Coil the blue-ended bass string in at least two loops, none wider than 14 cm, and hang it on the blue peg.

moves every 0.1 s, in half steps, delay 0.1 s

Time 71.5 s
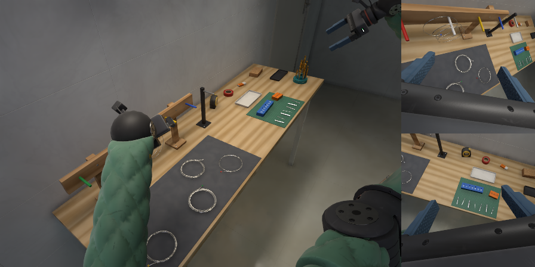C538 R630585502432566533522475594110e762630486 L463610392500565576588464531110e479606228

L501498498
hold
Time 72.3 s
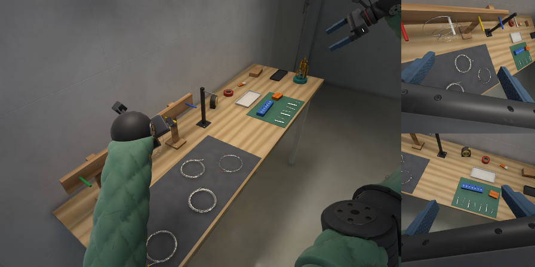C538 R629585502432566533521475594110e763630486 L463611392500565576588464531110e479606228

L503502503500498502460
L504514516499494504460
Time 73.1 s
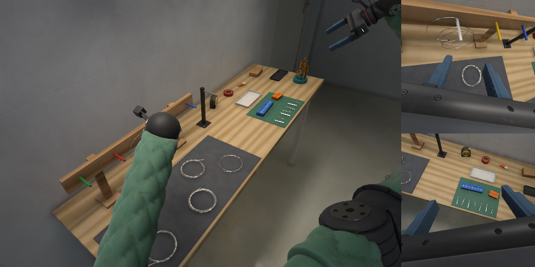C538 R629585502432566533522475594110e762630486 L463627407476568569583478552054e468611243

L504566565492472518500
L503566563492470518500e441622643
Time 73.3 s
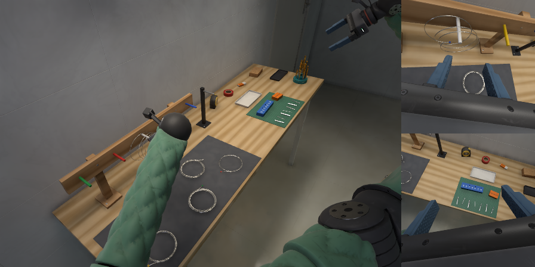C538 R629585502432566533521475594110e762630486 L463634414465568564578484560054e460621254

L505566561492470517500
L503556555491474515500
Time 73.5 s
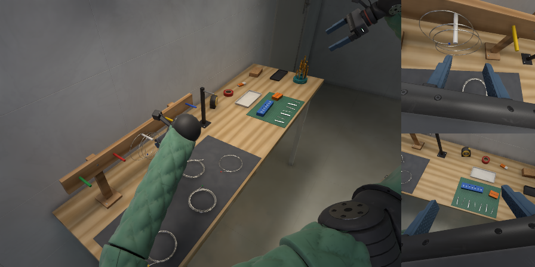C538 R629585502432566533521475594110e762630486 L463642421454567557572490569054e454633269

L505548546493478512500
L506532532494484510500
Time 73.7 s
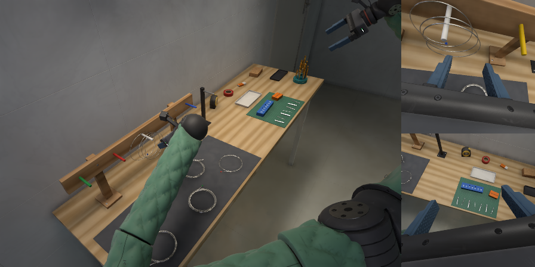C538 R629585502432566533521475594110e762629486 L463648426446567551565496575054e451643282

L505520519496490507500
hold
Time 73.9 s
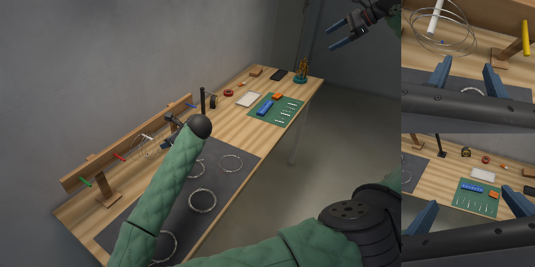C538 R629585502432566533521475594110e763629485 L463651430441566547561499579054e450649291

hold
hold
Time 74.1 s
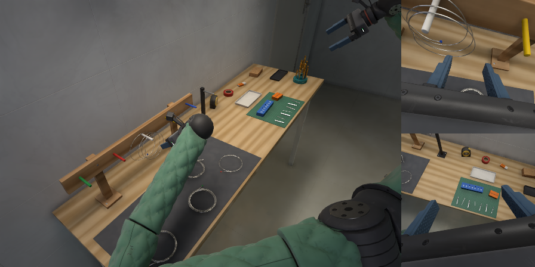C538 R629585502432566533521475594110e763629485 L463652430440565546561500580054e450651294

hold
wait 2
L501496498
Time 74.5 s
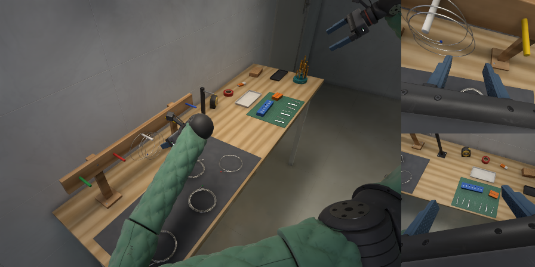C538 R629585502432566533522475594110e763629485 L463652430440566546561500579054e449651294

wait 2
L501496498
hold
L500498498
L495500503503500505500
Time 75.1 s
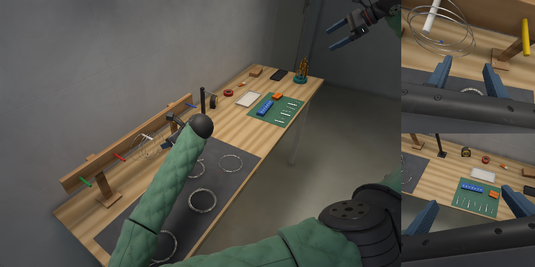C538 R629585502432566533521475594110e763629485 L463651430440566546561500579054e449651293

L486504510509500510500
L479508514513500517500
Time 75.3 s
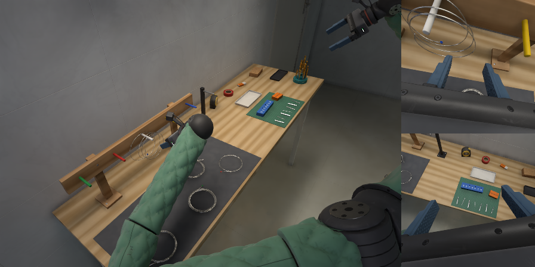C538 R629585502432566533521475594110e763629485 L463652430439564546561500579054e450651293

L473512517516498521500
L472512521517498520500
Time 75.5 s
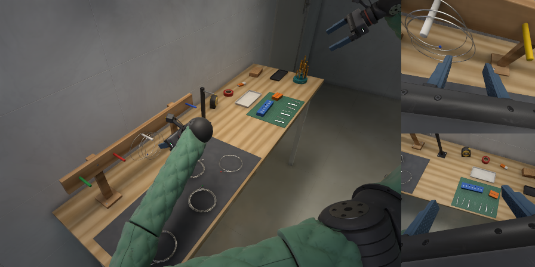C538 R629585502432566533521475594110e763629485 L460653432435558549561500580054e450652292

L471510524516500521500
L468506522510500514500
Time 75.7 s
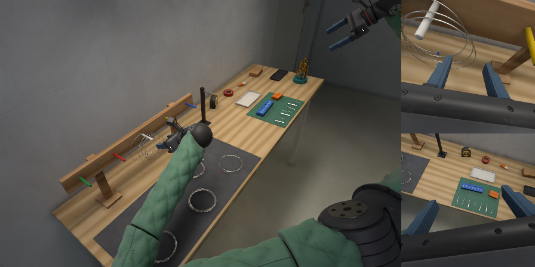C538 R629585502432566533521475594110e763629485 L457655435431550552560500580054e450653291

L468504520
L474502519
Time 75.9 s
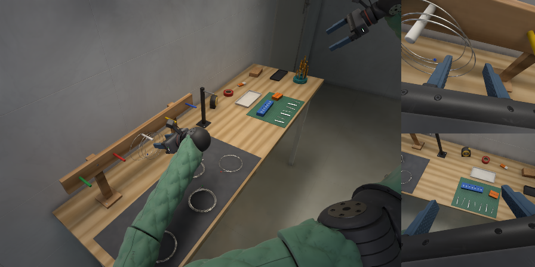C538 R629585502432566533522475594110e763629485 L454656437428544554560500580054e451655291

L479500516
L488498509
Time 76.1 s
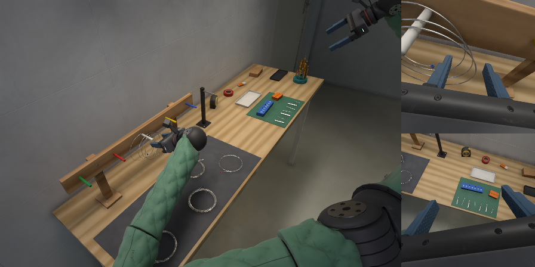C538 R629585502432566533521475594110e763629485 L450656440428544554560500580054e451655293

hold
hold
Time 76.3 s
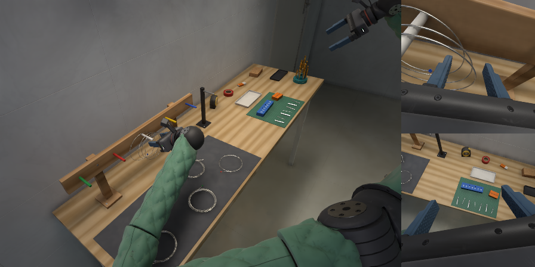C538 R629585502432566533521475594110e763629485 L449656441428544554560500580054e451656293

hold
hold
L501498498500500500460
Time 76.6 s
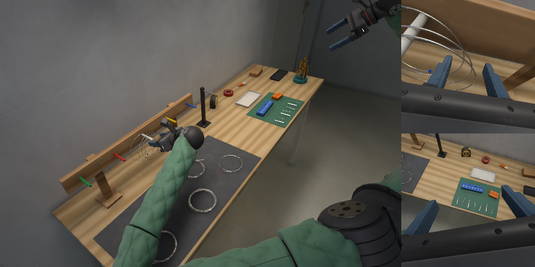C538 R629585502432566533522475594110e763629485 L449656441428544554560500580054e451656293

L501498498500500500460
L501496498500500500460
hold
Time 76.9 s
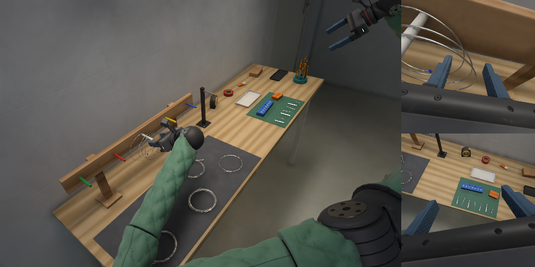C538 R629585502432566533522475594110e763629485 L449656441428544554560500580053e451656293

L502498500500500500468
L502498500
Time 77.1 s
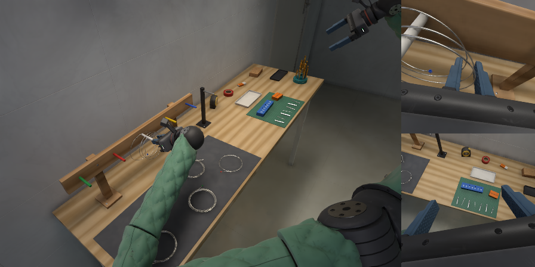C538 R629585502432566533522475594110e763629485 L449656441428544554560500580014e451656293

hold
hold
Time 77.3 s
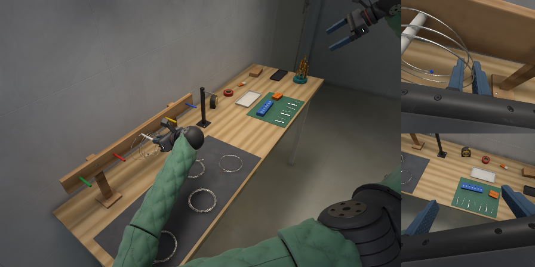C538 R629585502432566533522475594110e763629485 L449657441428544554560500580009e451656293

L501496498
L505486495
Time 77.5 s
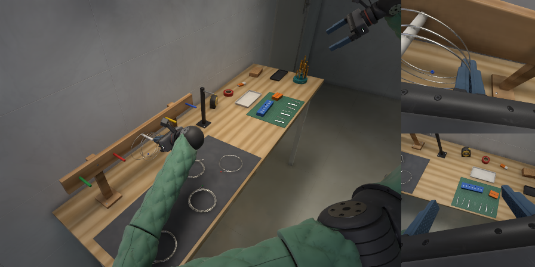C538 R629585502432566533521475594110e763629485 L449656441428544554560500580001e451656293

L512472491e497494505
L521466484e497490503
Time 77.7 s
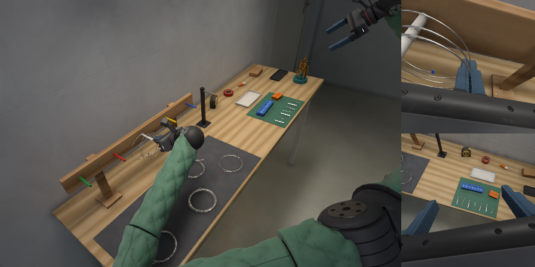C538 R629585502432566533521475594110e763629485 L449656441428544554560500580001e451656293

L530470478e498494500
L541478467e499494494
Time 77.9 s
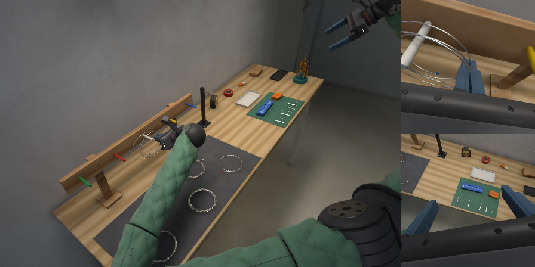C538 R629585502432566533521475594110e763629485 L451652439428544554560500580001e450654293

L552488460e499492488
L559494456
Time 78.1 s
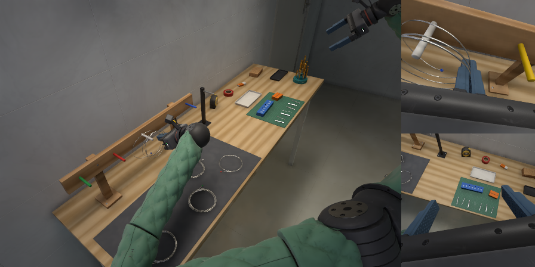C538 R629585502432566533522475594110e763629485 L455650436428544554560500580001e450652291

L566494461
L572496484
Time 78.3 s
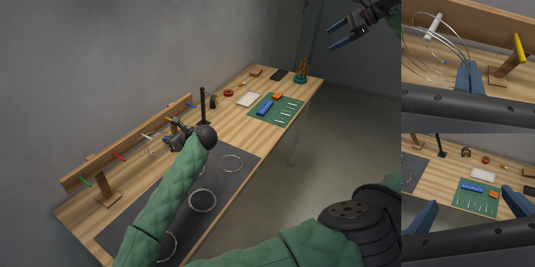C538 R629585502432566533521475594110e763629485 L462650431428544554560500580001e450651289

L576496516
L574500549
